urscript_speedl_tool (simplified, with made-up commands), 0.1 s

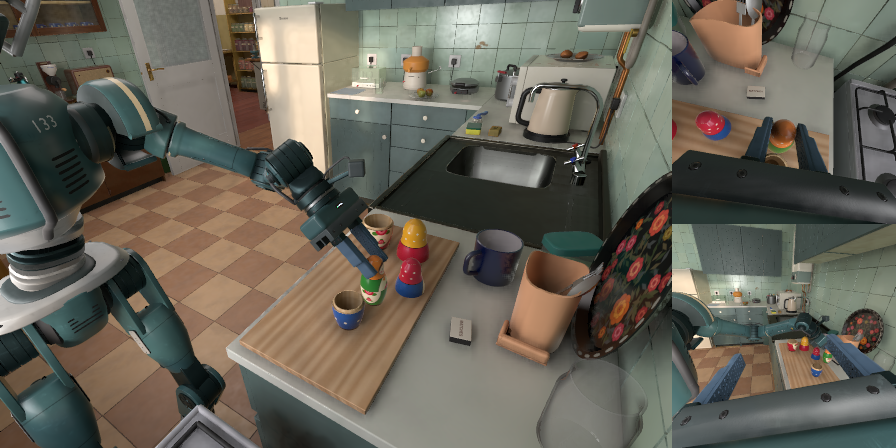R -374 131 331, 68 7 73, 72 -26 -64, 110. L 46 348 450, 62 70 -37, -51 0 -86, 31. Camera 514, -2 52 86, 100 4 0

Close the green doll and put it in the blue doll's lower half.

right: speedl(in_tool([0.000, 0.000, 0.000, 0.00, 0.00, 0.00]), a=5)
right: rq_move(0)
left: speedl(in_tool([-0.097, 0.002, -0.069, 0.00, 0.00, 0.00]), a=5)
left: rq_move(211)
